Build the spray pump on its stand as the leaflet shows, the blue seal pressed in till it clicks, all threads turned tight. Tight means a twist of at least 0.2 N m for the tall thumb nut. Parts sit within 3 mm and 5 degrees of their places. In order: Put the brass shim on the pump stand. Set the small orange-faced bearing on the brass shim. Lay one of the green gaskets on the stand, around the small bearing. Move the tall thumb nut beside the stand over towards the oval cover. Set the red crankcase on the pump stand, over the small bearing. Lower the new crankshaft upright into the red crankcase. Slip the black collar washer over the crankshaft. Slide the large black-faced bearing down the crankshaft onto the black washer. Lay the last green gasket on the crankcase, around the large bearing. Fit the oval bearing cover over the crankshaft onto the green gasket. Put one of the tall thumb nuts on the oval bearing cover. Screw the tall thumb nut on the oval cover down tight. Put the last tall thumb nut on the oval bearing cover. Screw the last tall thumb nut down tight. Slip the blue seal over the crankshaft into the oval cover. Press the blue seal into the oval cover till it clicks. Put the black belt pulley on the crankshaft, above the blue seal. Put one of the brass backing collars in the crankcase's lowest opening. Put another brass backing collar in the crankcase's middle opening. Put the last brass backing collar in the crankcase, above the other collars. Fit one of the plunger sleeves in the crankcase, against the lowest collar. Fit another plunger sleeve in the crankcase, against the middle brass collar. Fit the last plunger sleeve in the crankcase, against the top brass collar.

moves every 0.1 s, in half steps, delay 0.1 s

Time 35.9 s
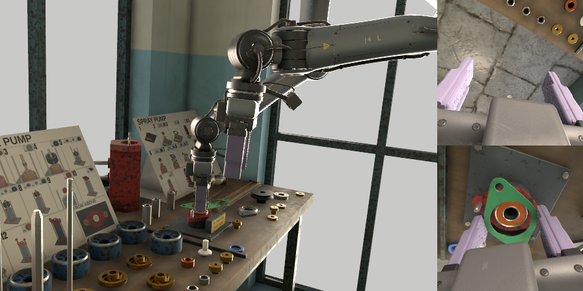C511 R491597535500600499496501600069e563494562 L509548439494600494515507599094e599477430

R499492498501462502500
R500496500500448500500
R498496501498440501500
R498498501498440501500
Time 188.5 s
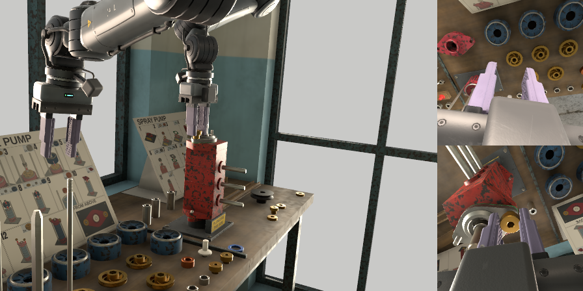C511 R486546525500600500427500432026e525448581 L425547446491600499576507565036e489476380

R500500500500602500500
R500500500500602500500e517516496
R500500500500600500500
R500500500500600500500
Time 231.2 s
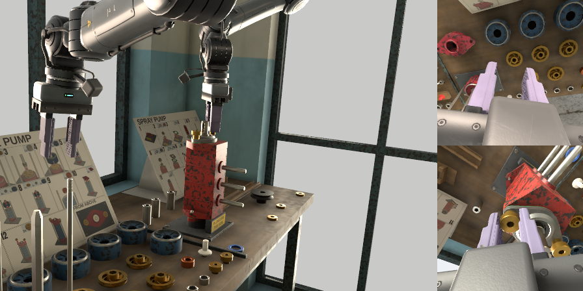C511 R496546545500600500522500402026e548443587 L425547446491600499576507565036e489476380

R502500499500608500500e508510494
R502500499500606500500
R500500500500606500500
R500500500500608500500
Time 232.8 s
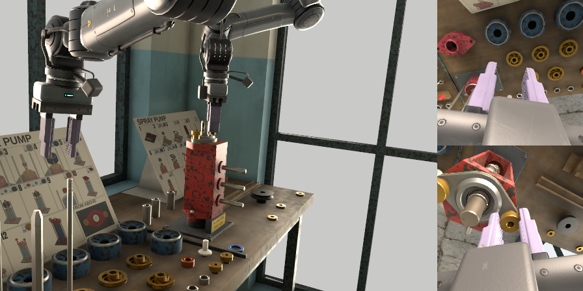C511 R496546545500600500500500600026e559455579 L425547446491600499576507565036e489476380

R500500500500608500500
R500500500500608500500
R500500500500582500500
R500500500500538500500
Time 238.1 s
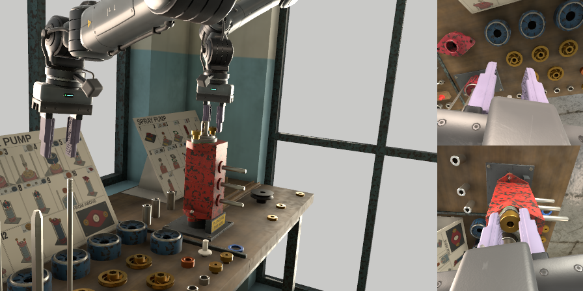C511 R496546545499600500598501478025e544438589 L425547446491600499576507565036e489476380

R500500500500598500500e509512496
R500500500500606500500
R502500499500606500500
R502500499500606500500
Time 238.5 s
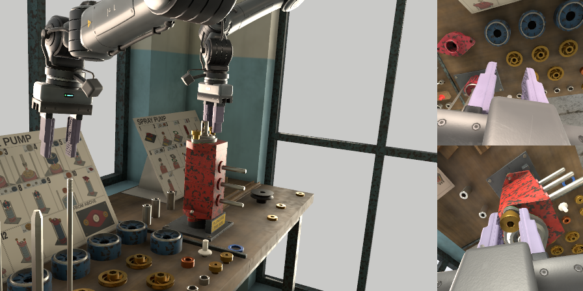C511 R496546545500600501559501419025e546441588 L425547446491600499576507565036e489476380

R500500500500608500500
R500500500500608500500
R500500500500606500500
R502500499500606500500e511510495
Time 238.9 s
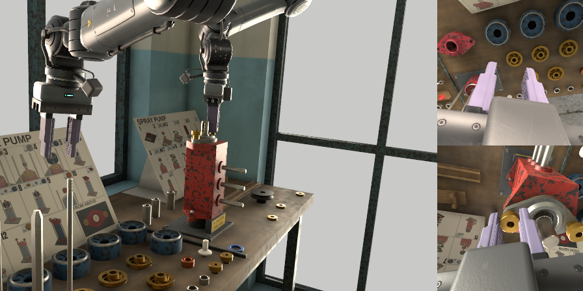C511 R496546545500600501471501404025e550446586 L425547446491600499576507565036e489476380

R502500499500608500500
R500500500500608500500
R500500500500606500500
R500500500501606502500
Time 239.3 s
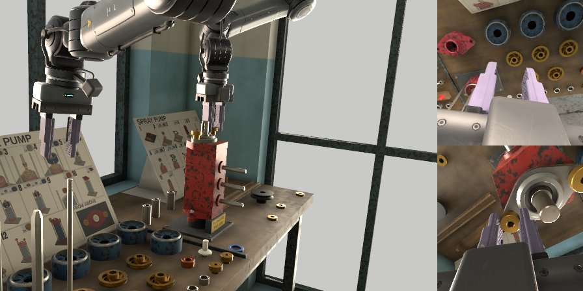C511 R496546545501600500416501447025e552448584 L425547446491600499576507565036e489475380

R500500500501608502500e511510495
R500500500500606500500
R500500500498606501500
R502500499501608502500
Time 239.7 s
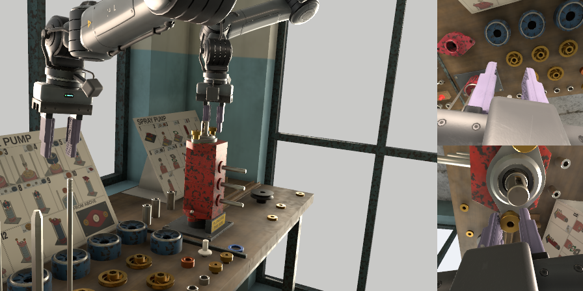C511 R496546545501600500403501524026e554451583 L425547447491600499576507565036e489476380

R499500498501608502500
R499500498500606500500
R500500500498606501500e508508494
R500500500500608503500
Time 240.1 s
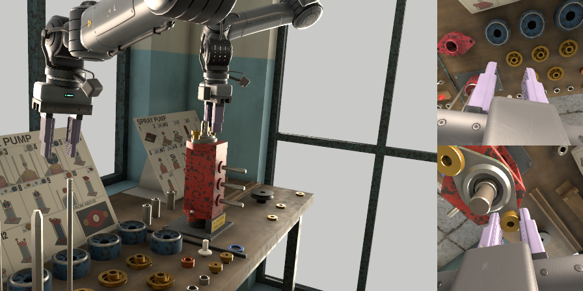C511 R497546545500600500451500587026e557454580 L425547447491600499576507565036e489476380

R500500500500608500500
R500500500500610500500
R500502500500610500500
R500502500500608500500
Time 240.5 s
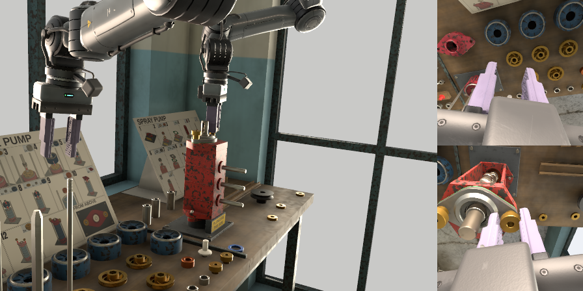C511 R496546545500600500540500592026e560457578 L425547446491600499576507565036e489476380

R500502500500584500500
R500500500500542500500
hold
hold
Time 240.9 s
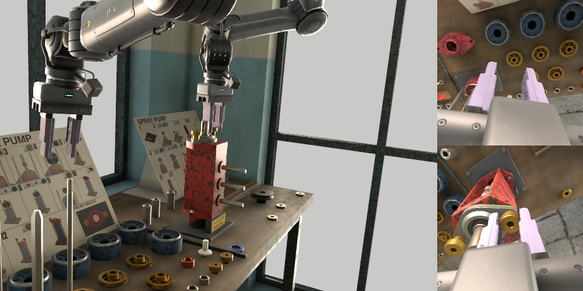C511 R496546545500600500571500571026e560459577 L425547446491600499576507565036e489476380

R500500500500502500510
R500500500500502500509
hold
hold
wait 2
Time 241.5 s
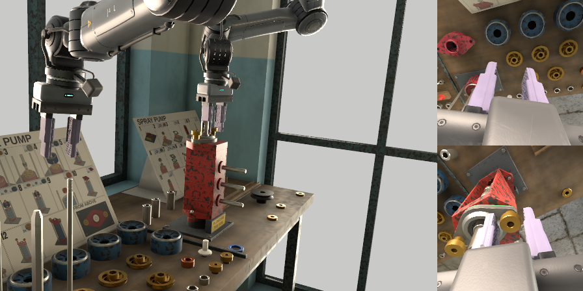C511 R496546545500600500571500570036e560459577 L425547446491600499576507565036e489476380

R500496500e497490507
R502470496498500504500e499470520
R503448490493502507513e508454529
R514458468485508513500e543460516
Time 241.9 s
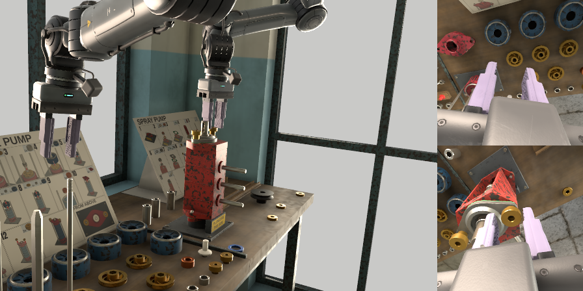C511 R497542544498600499571502570035e560456579 L425547446491600499576507565036e489476380

R525484441479514519500e580472495
R538516419478520521500
R541540410477526519500
R543558408482532513500
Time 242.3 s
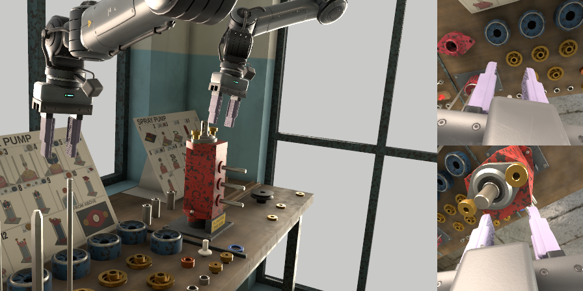C511 R504542528482597484579524556048e579450576 L425547447491600499576507565036e489476380

R542568414489536505500
R538580422495542496500
R534588430503546490500e503562449
R529592440511548485500
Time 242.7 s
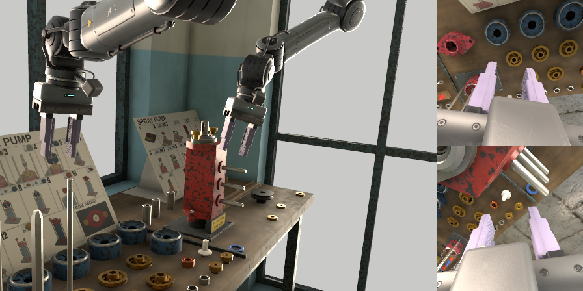C511 R512559511478597487593525528048e584460566 L425547447491600499576507565036e489476380

R524596454517550478500
R517602466523550477500
R511606478527546476500e446580420
R508608487525536480500e438568426
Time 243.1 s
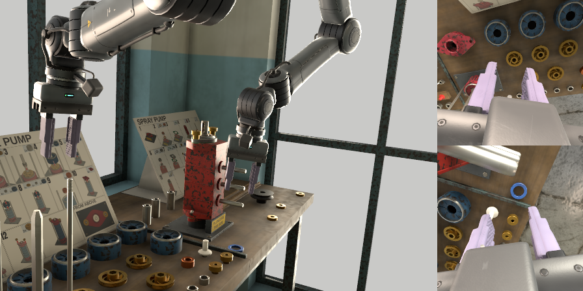C511 R516582503495600508600506494048e576478549 L425547446491600499576507565036e488476380

R502604496520526486500e442554431
R502588499510514493500e455536446
R500568500e470522465
R501536504500500500500e484512484
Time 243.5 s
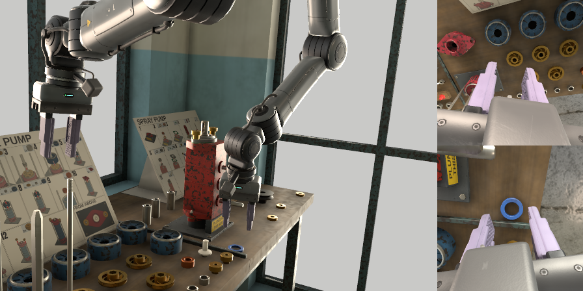C511 R516600502503598517598500482048e567486539 L425547446491600499576508565036e488476380

R501510502
hold
R500500500
R500504500
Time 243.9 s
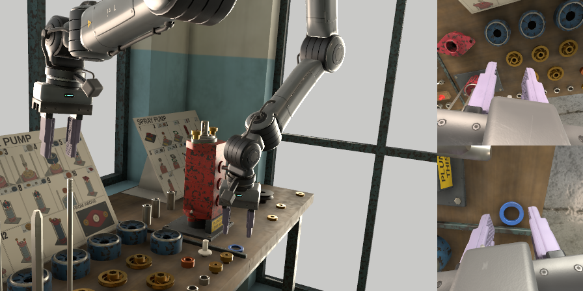C511 R517603502503598517598500482048e565487537 L425547446491600499576507565036e489476380

R500526503
R500546503
R500544500
R502530499
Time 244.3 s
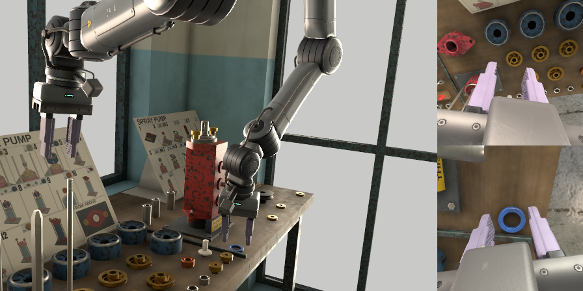C511 R517609503503598517598500482048e563489534 L425547446491600499576507565036e489476380

R503516500
hold
hold
R500500500499500498487
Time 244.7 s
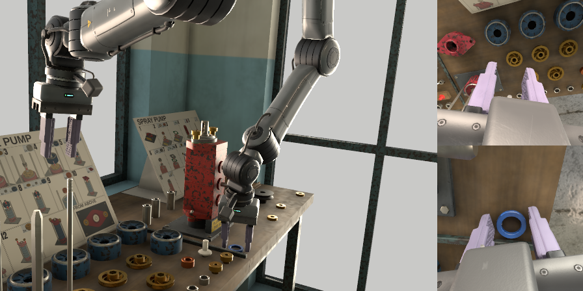C511 R517612503503598517598500482048e561490531 L425547446491600499576507565036e489476380

hold
hold
hold
hold
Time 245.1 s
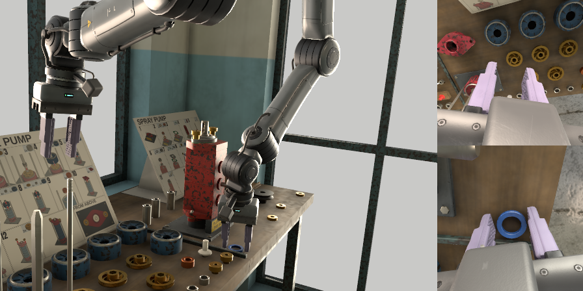C511 R517613503503599517598500482039e561490531 L425547446491600499576507565036e489476380

hold
hold
R500500500500500500494
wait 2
R500460500
R498420501e538478547
R499396506e542470556
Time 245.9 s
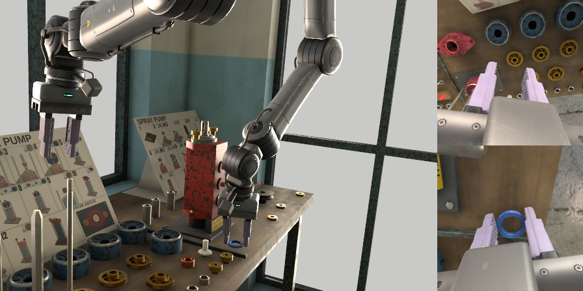C511 R516606502503599516598500482039e563489533 L425547446491600499576507565036e489476380

R496386508
R493382510
R489382515503502500500
R484382519
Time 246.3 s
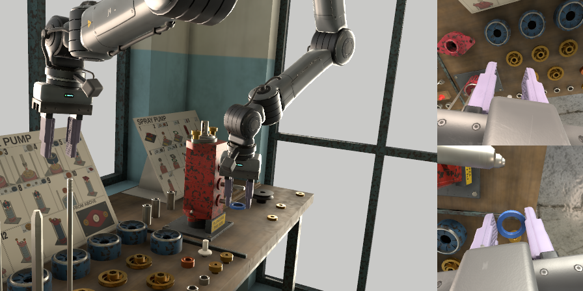C511 R516582504503599517598500482039e573482543 L425547446491600499576507565036e489476380

R480384524
R476388529502502499500
R472390537
R465394544e543502443
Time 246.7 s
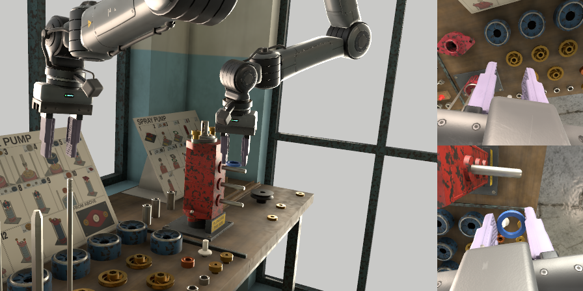C511 R511556510503598517598500481039e583477544 L425547447491600499576507565036e489476380

R459400553501502502500
R453410562
R449420573502502499500
R445438575
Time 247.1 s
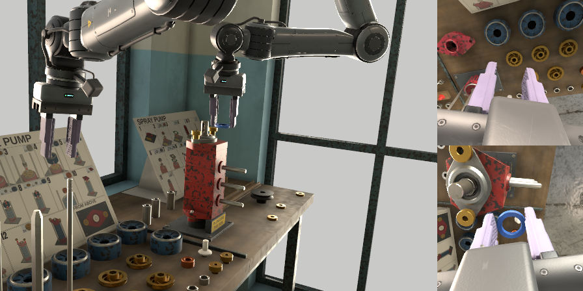C511 R502535522503598517598501480039e590479530 L425547446491600499576507565036e489476380

R448460571500500500500
R460486555500498500500
R477506533500498500500
R490514517
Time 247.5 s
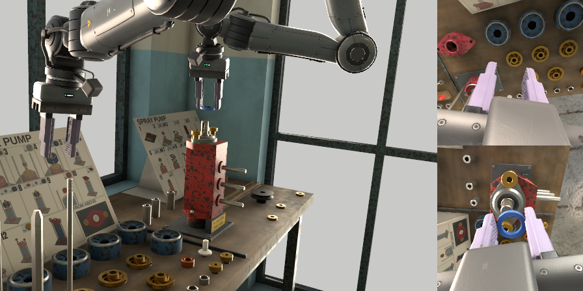C511 R492529535503599517598500480039e581486521 L425547446491600499576507565036e489476380

R496512505500500500500
R500508500
hold
hold
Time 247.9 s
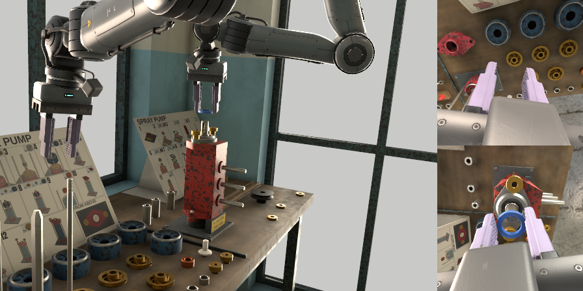C511 R492531537504599517598500480039e579486521 L425547446491600499576507565036e489476380

hold
R500518500
R500536500500498500500
R500534500
R500526500
